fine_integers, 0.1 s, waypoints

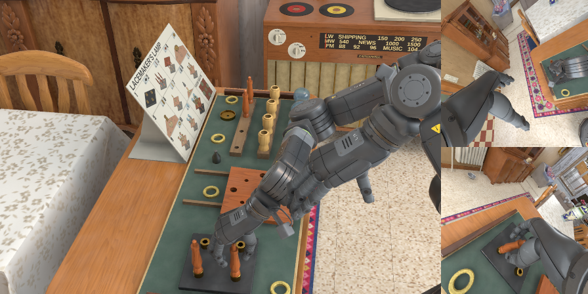R 534 68 98, 3 -4 -100, 99 13 2, 33, tips 16 22 124, 24 70 125, 6 71 126, -10 39 62, -22 39 58. L 380 246 432, 0 0 -100, -100 0 0, 96, tips 15 12 123, 21 -106 124, 4 -106 125, -13 -107 122, -28 -104 102. Base. Camera 545 818 994, 0 -79 -61, -100 4 -6
53406,6835,9798,20447,23241,-155,3335,1567,2227,12411,2374,7045,12500,604,7080,12555,-952,3910,6229,-2163,3908,5780,37982,24620,43188,22218,-22201,10,9600,1507,1198,12309,2108,-10567,12423,399,-10621,12530,-1253,-10688,12155,-2813,-10439,10221,0,0,0

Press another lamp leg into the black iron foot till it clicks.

53406,6835,9798,20553,23354,-129,3380,1563,2240,12412,2366,7055,12498,550,7153,12551,-977,3916,6467,-2063,3909,5980,38021,24618,43206,22220,-22196,-26,9600,1507,1198,12309,2108,-10566,12423,399,-10620,12530,-1253,-10688,12155,-2813,-10439,10221,-3,46,3
